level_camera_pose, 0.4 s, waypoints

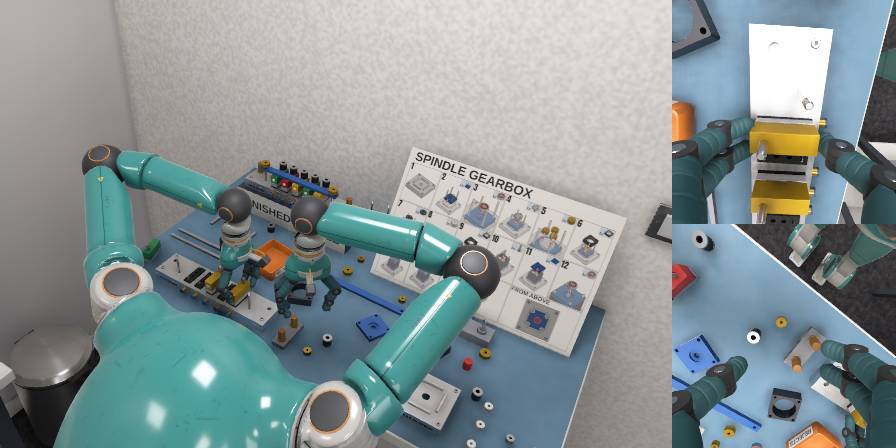R -3 878 841, 1 100 0, -99 1 -15, 64, tips 0 -41 145, 12 40 147, -12 40 146. L -158 955 960, 0 100 0, -51 0 -86, 51, tips 0 35 145, 12 -34 147, -12 -33 147. Base. Camera 1014, 4 62 79, 100 -7 0
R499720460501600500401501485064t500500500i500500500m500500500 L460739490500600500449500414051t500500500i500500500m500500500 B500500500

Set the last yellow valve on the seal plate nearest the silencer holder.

L460739490500600500449500414061t500506500i500494500m500494500
